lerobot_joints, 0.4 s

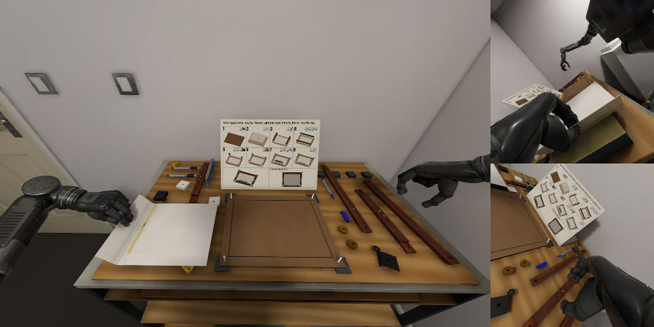R joints 63 87 -41 94 102 -71 -21, 453 -479 185, 0 0 -100, 90 44 0, 40, tips 15 19 125, 24 74 126, 6 74 125, -10 40 66, -22 39 60. L joints 42 55 -16 67 123 -104 -85, 444 371 81, 0 -50 -86, 1 86 -50, 0, tips 15 -36 122, 22 -46 123, 6 -46 124, -10 -40 60, -21 -40 54. Torso joints 228. Base. Head 0 30. Camera 135 -1 531, 81 0 -59, 0 -100 0
{"right_j1.pos": 62.6, "right_j2.pos": 86.9, "right_j3.pos": -41.1, "right_j4.pos": 93.8, "right_j5.pos": 102.0, "right_j6.pos": -70.7, "right_j7.pos": -20.6, "right_grip.pos": 41, "right_thumb_x.pos": 14.9, "right_thumb_y.pos": 19.3, "right_thumb_z.pos": 124.5, "right_index_x.pos": 23.7, "right_index_y.pos": 74.1, "right_index_z.pos": 125.5, "right_middle_x.pos": 6.0, "right_middle_y.pos": 73.9, "right_middle_z.pos": 125.3, "right_ring_x.pos": -9.9, "right_ring_y.pos": 40.1, "right_ring_z.pos": 65.9, "right_little_x.pos": -21.6, "right_little_y.pos": 39.5, "right_little_z.pos": 59.5, "left_j1.pos": 41.7, "left_j2.pos": 54.9, "left_j3.pos": -15.6, "left_j4.pos": 66.8, "left_j5.pos": 122.6, "left_j6.pos": -103.8, "left_j7.pos": -85.4, "left_grip.pos": 0, "left_thumb_x.pos": 15.5, "left_thumb_y.pos": -35.9, "left_thumb_z.pos": 122.3, "left_index_x.pos": 22.0, "left_index_y.pos": -46.0, "left_index_z.pos": 122.8, "left_middle_x.pos": 5.9, "left_middle_y.pos": -45.8, "left_middle_z.pos": 123.6, "left_ring_x.pos": -9.7, "left_ring_y.pos": -39.8, "left_ring_z.pos": 59.6, "left_little_x.pos": -21.1, "left_little_y.pos": -39.6, "left_little_z.pos": 54.1, "t1.pos": 227.7, "forward.pos": 0.0, "left.pos": 0.0, "turn_left.pos": 0.0, "pan.pos": -0.1, "tilt.pos": 30.0}

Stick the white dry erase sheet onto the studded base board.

{"right_j1.pos": 62.6, "right_j2.pos": 86.9, "right_j3.pos": -41.1, "right_j4.pos": 93.8, "right_j5.pos": 102.0, "right_j6.pos": -70.7, "right_j7.pos": -20.6, "right_grip.pos": 42, "right_thumb_x.pos": 14.7, "right_thumb_y.pos": 19.3, "right_thumb_z.pos": 124.6, "right_index_x.pos": 23.7, "right_index_y.pos": 73.9, "right_index_z.pos": 125.6, "right_middle_x.pos": 6.0, "right_middle_y.pos": 74.0, "right_middle_z.pos": 125.4, "right_ring_x.pos": -9.7, "right_ring_y.pos": 40.1, "right_ring_z.pos": 66.2, "right_little_x.pos": -21.1, "right_little_y.pos": 39.7, "right_little_z.pos": 59.7, "left_j1.pos": 41.5, "left_j2.pos": 55.2, "left_j3.pos": -15.4, "left_j4.pos": 67.8, "left_j5.pos": 122.9, "left_j6.pos": -103.4, "left_j7.pos": -84.4, "left_grip.pos": 0, "left_thumb_x.pos": 19.9, "left_thumb_y.pos": -68.0, "left_thumb_z.pos": 105.1, "left_index_x.pos": 18.5, "left_index_y.pos": -32.7, "left_index_z.pos": 115.5, "left_middle_x.pos": 2.9, "left_middle_y.pos": -27.8, "left_middle_z.pos": 110.6, "left_ring_x.pos": -9.7, "left_ring_y.pos": -40.8, "left_ring_z.pos": 57.0, "left_little_x.pos": -21.4, "left_little_y.pos": -41.3, "left_little_z.pos": 50.7, "t1.pos": 227.6, "forward.pos": 0.0, "left.pos": 0.0, "turn_left.pos": 0.0, "pan.pos": -0.2, "tilt.pos": 29.9}
